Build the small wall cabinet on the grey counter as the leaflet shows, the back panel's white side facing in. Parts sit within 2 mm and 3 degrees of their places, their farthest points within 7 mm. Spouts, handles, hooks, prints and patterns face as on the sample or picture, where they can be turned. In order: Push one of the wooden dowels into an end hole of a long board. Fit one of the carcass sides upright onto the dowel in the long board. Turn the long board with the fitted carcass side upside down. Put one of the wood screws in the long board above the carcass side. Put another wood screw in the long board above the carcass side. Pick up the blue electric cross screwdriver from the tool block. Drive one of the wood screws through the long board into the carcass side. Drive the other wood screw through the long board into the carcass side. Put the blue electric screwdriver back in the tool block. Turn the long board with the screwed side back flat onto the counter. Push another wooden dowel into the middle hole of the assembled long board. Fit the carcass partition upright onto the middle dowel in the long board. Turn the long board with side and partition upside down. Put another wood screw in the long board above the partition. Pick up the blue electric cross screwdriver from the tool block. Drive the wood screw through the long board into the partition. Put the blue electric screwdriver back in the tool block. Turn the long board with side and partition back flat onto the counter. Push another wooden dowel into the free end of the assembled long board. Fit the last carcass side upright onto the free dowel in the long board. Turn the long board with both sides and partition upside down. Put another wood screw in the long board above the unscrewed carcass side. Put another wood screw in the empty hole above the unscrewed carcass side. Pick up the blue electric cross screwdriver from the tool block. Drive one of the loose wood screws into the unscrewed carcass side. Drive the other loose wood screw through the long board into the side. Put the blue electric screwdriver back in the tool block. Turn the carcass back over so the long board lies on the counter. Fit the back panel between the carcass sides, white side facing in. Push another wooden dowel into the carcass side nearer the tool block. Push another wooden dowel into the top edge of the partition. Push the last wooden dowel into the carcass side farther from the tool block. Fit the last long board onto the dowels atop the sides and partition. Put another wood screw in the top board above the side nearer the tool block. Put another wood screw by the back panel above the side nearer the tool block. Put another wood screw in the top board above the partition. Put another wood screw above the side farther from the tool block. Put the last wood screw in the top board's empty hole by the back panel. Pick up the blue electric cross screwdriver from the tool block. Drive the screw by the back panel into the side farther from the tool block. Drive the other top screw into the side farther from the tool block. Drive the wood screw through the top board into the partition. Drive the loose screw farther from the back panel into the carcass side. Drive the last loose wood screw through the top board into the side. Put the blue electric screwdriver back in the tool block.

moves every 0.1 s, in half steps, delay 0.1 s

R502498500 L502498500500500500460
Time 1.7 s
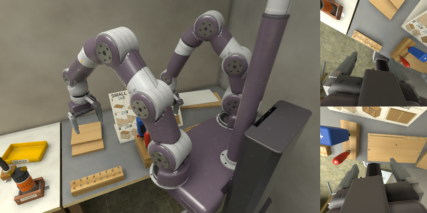C535 R508656450499600500573500568094e543541433 L424635409501600500573499568094e472541375

R508494506 L501508498500502500460
R515488519500502502500 L502524491500504500460
R526480537502506501500 L500548484500510500466
R541470558504510501500 L498576476500514500500
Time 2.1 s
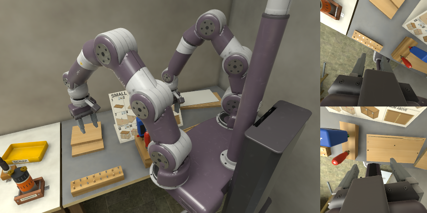C535 R510654453499600500574501567094e544541433 L424639408501600500575499566030e471542375

R552460576504512501500 L497600470500518502500
R561454586505512503500 L497612464500522502500
R565452593505514503500 L497618462500524502500
R565450595506514500500 L495620462500522502500
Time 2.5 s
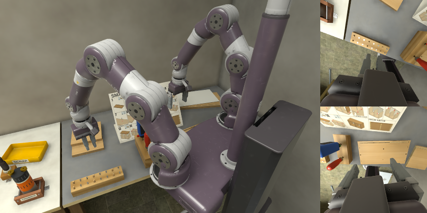C535 R521646470496600503580501560094e554537436 L422662401501600500584499555020e462549378

R562454590506512500500 L495614464500522502500
R552462576504512501500 L496602468500520502500
R541470556504510501500 L498580474500514502500
R527480534 L498552482500510502500
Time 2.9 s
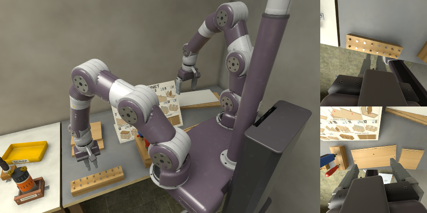C535 R533637487495600506585501553094e562535438 L421686394501600500591499541020e450564380

R517488518 L499526490
L501508496499502502500
hold
hold
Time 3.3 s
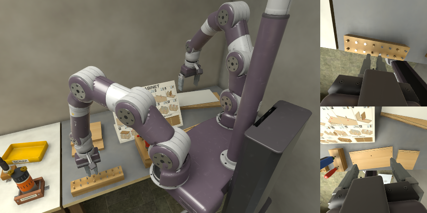C535 R536635491495600507586500552094e564535439 L421691392500600500592500538020e446570380

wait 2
R501498498500502500500
L501498498
L501496498
hold
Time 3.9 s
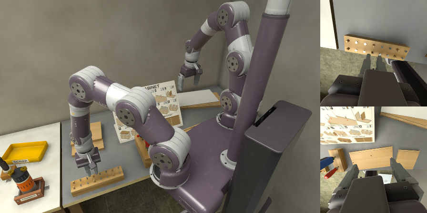C535 R536635491496600507586500551094e564535439 L421691392500600500592500538020e446569380

hold
L502500500
L501510498
L499520496
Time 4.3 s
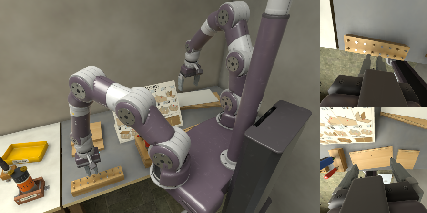C535 R536635491496600507586500551094e564535439 L421691392500600500592500538020e446569380

L499532496
L499540496502498500500
L499538496
L500530498
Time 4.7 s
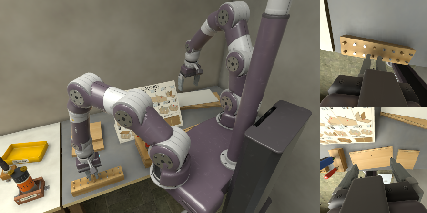C535 R536635491496600507586500551094e564535439 L420699391500600500592500539020e443575380

L502520500
L502514500
hold
hold
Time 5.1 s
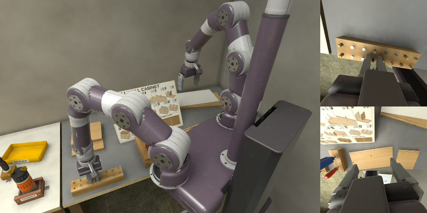C535 R536635491496600507586500551094e564535439 L420704391500600500592500539020e441580381

hold
L501498498500500500480
hold
L502498500
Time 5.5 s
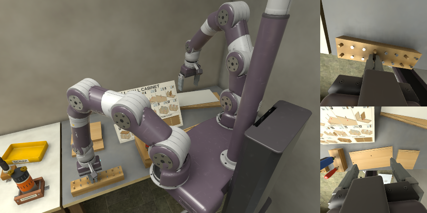C535 R536635491496600507586500551094e564535439 L420703391500600500592500539006e441580381

hold
hold
hold
hold
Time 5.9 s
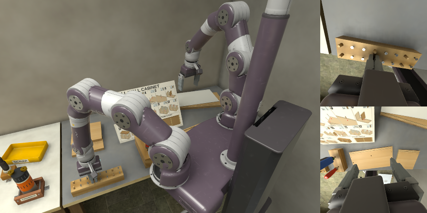C535 R536635491496600507586500551094e564535439 L420703391500600500592500539006e441580381

L502494500
L502488500
L502478500
L502468500
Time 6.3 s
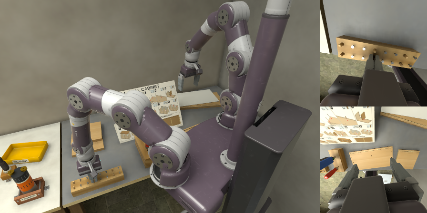C535 R536635491496600507586500551094e564535439 L420702391500600500592500539006e442579381

L506456500500502500500
L514446507500504500500
L533434516500508500500
L552426528500512500500
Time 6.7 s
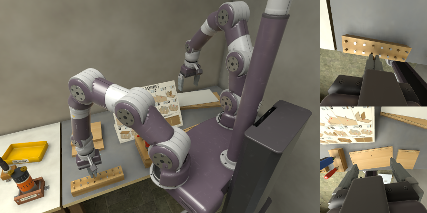C535 R536635491496600507586500551094e564535439 L422692393500600500593500537006e445571380

L570424540500518500500
L584426547500522498500
L595434548500524498500
L602448546500524498500
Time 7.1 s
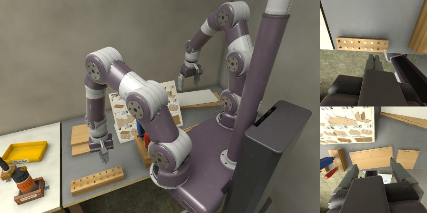C535 R536635491496600507586500551094e563535439 L438676401499600500597501524006e460556383

L610466544501524498500
L617482540501524498500
L621494540501524498500
L623500539501524496500
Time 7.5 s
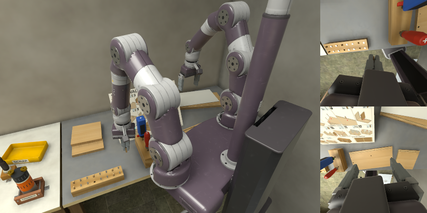C535 R536635491496600507586500551094e563535439 L462669410498600500600502506006e477548388

L625502539499522496500
R501498498 L627502538501520498500
L625504537501516498500
L617508539501510498500
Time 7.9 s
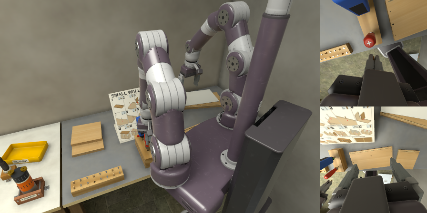C535 R536635491496600507586500551094e563535439 L489670419498600500600502491006e493547394

L592524545501504496500
L565546554501502496500
L532570562
L505586567
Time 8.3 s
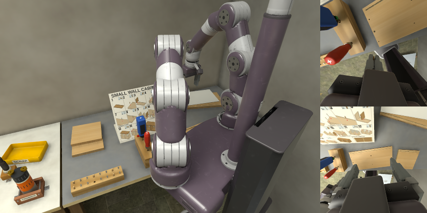C535 R536635491496600507586500551094e563535439 L506677429499600499599501487006e505552403

L489590565
L484580558
L487558540
L491536523
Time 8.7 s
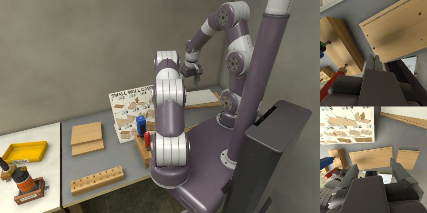C535 R536635491496600507586500551094e563535439 L504695442500600499599500487006e505570417

L496518509
hold
hold
hold
hold
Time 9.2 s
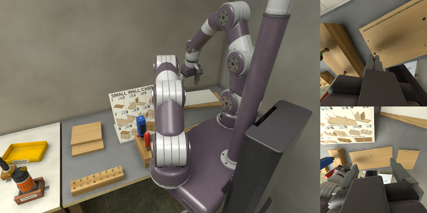C535 R536635491496600507586500551094e564535439 L504698445500600500599500487006e504575420

hold
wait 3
L505512495
L508526492
L508528492
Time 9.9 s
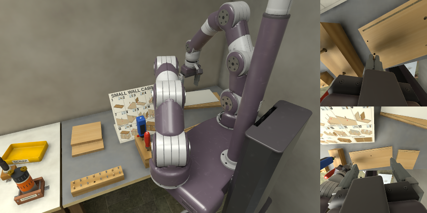C535 R536635491496600507586500551094e564535439 L504700444500600500599500487006e504576421

L505522495
L501516498
L500512500
L500510500
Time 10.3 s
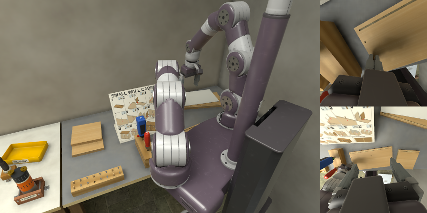C535 R536635491496600507586500551094e563535439 L505705444500600500599500487006e505581422

L500508498
hold
hold
hold
L500512498
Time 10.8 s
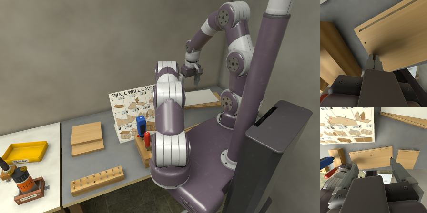C535 R536635491496600507586500551094e563535439 L505706444500600500599500487006e505582423

L500520498
L500526498
L500530498
L501528498
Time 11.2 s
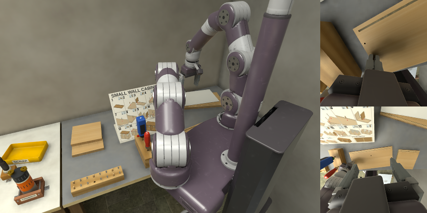C535 R536635491495600507586500551094e563535439 L505708444500600500599500487006e505584424

L501526498
L501524496
hold
hold
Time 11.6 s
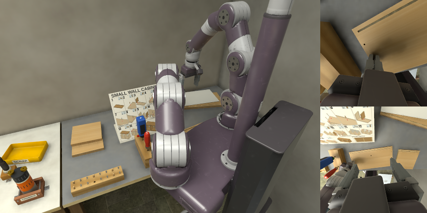C535 R536635491496600507586500551094e563535439 L505709444500600500599500487006e505585424

L499510496500500500510
L497500497500500500508
L498494500
hold
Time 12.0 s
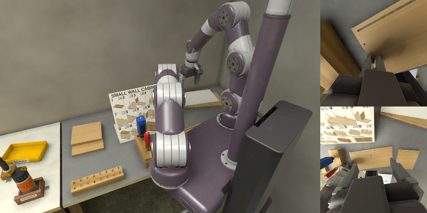C535 R536635491496600507586500551094e564535439 L505709444500600500599500487014e505585424

hold
hold
hold
hold
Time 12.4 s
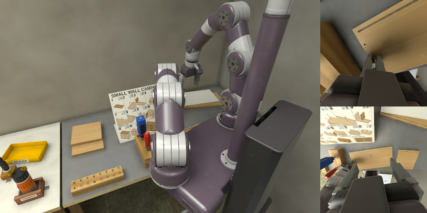C535 R536635491495600507586500551094e564535439 L505709444500600500599500487014e505584424

L500476498
L500458498
L499468496
hold
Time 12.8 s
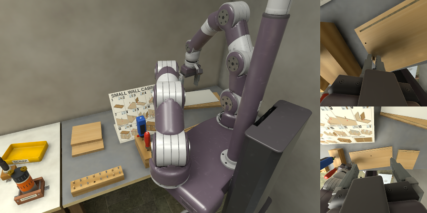C535 R536635491496600507586500551094e564535439 L505704444500600500599500487014e505580422

L500498498
hold
L502498500500500500486
L501498498
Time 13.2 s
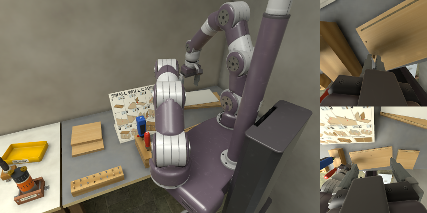C535 R536635491496600507586500551094e563535439 L505703444500600500599500487014e505579422

hold
hold
hold
hold
L500506498
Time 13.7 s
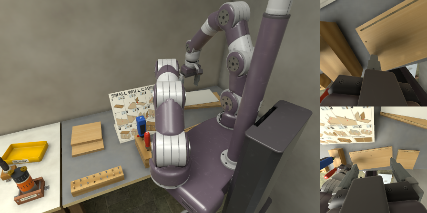C535 R536635491496600507586500551094e563535439 L505703444500600500599500487000e505579422

L501514498
L501520498
L501520496
L501524496
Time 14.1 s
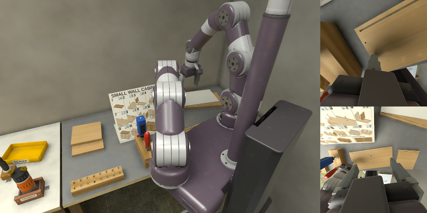C535 R536635491495600507586500551094e563535439 L505705444500600500599500487000e505581423

L501528496
hold
L501524496
L501514496
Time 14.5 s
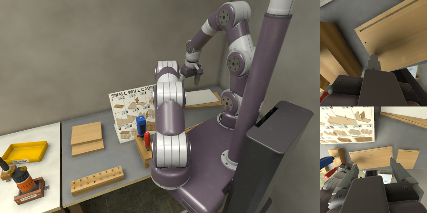C535 R536635490495600507586500551094e563535439 L505705444499600500599501487000e505581423

L501508496
L501506496
hold
hold
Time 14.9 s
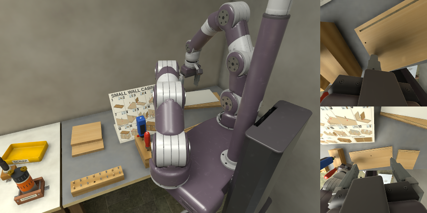C535 R536635491496600507586500551094e563535439 L505705444500600500599500487000e505581422

hold
R507512502500494500486 L501494496
R513530509500486498500 L503478495500498500500
R522554515499476496500 L503446497500492500500
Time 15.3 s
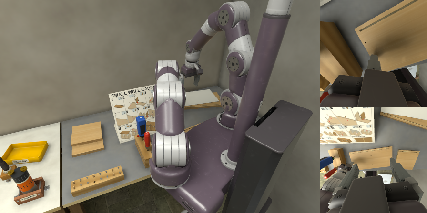C535 R537636491495600507585500552080e563535440 L505705444500600500599500487000e505581422

R530572521499466496500 L501418498502484500500
R540590527499458496500 L501394496502478500500
R543602532499454496500 L499378494500472500500
R546608534499452496500 L489376490500468502500
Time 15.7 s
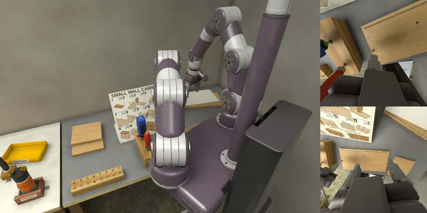C535 R543651497497600504570499571080e561542452 L505689444500600501600500498000e505567415

R546608534501452496500 L477386483500466502500
R546610534501450496500 L454402466500466500500
R543606532500450498500 L430422450498466500500
R541598531500456498500 L409444434498464500500
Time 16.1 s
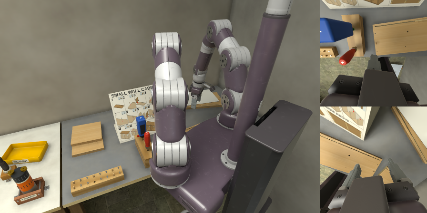C535 R553675505498600502540499592080e561558471 L500664440499600502598501522000e503549400

R536586528500462498500 L397456427500464502500e456462439
R525560518501472498500 L395462426500466502500e458468440
R517538510501482498500 L394462424500468502500e463474441
R509516504 L394464422499468502500
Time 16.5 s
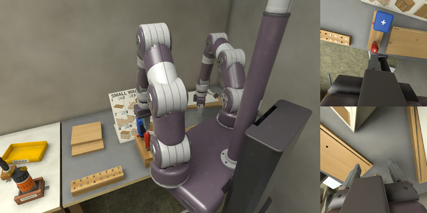C535 R560694511499600499513501599080e565573483 L479654427499600503589500546000e494540386

R502502501502498500500 L391462420499466502500
L392462422499466502500
L397464425501468504500
L402466430501468504500
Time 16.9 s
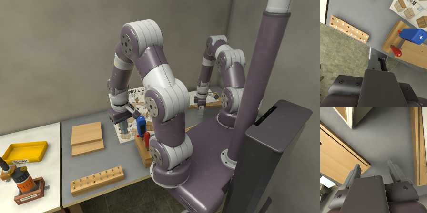C535 R561696512500600500509500600080e565576484 L456646411498600503575499567000e487536374

L412468436499472502500
L434476451499480502500
L457484468499486502500
L477490483
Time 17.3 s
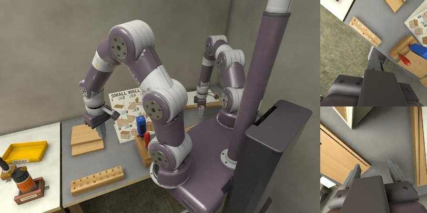C535 R561696512500600500509500600080e565576484 L438640399497600504560499580000e482536368

hold
hold
hold
R501496498 L501496496
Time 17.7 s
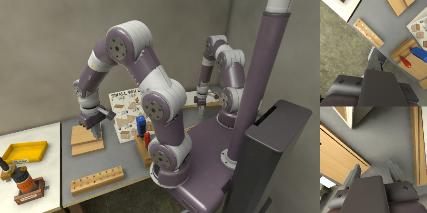C535 R561696512500600500509500600080e565576484 L435639397496600503558500582000e482536367

R500484498e500486500 L501486496e500486500
R500468498e500470500 L501470498e498470500
R501456498e500458502 L500456498e497456503
R501446498e500450500 L500446498e500450500
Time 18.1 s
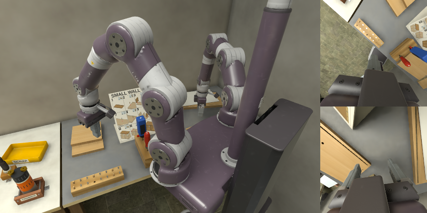C535 R561692512500600500509500600080e565572484 L435635397496600503558500582000e482532367

R500440498e501444496 L501440498e503448497
R500444498e500448498 L501446498e502452500
R501452498e500454500 L501454498e498456500
R502454500e500458500 L500456498e498456500
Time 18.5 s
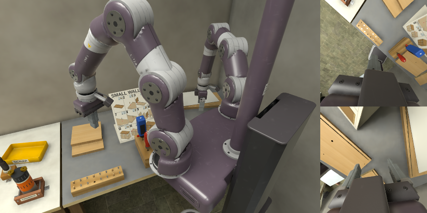C535 R561680512500600500509500600080e565560483 L435623397496600503558500582000e483521367

R500454500e500456500 L500454498e498456500
R500456498e499458502 L500458498e498456500
R501466498e500466506 L501468496e493460504
R501482498 L501482496e493476504
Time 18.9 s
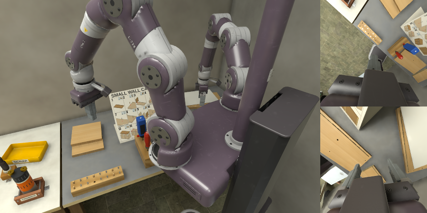C535 R561671512500600500509500600080e565551484 L435614397496600503558500582000e482512367

hold
hold
hold
L501498498
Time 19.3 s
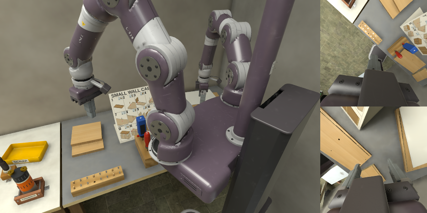C535 R561669512500600500509500600080e565549484 L435612397496600503558500582000e481508367

hold
B499501495
B497505482
B495509465
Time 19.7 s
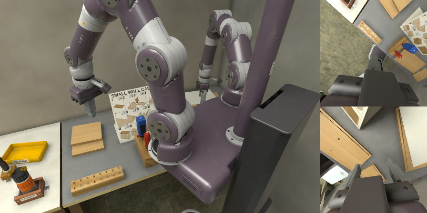C535 R563669512500600500510500599080e566548484 L435612398496600503559500581000e482508367

B493513450
B492516440
B491518434
B492517436
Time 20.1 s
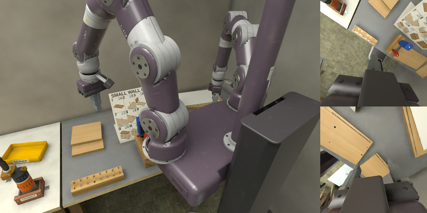C535 R582669501500600500526500597080e579548475 L438612409497600504571500571000e479508371

B492515442
B494512452
R500500500 B496508467
B498504484
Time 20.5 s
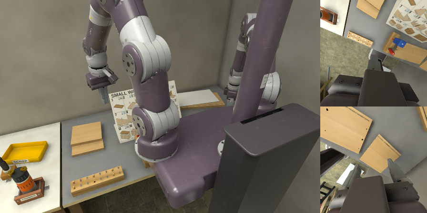C535 R600669488500600500541500591080e594549462 L442612421497600504581500558000e477509377

hold
hold
hold
hold
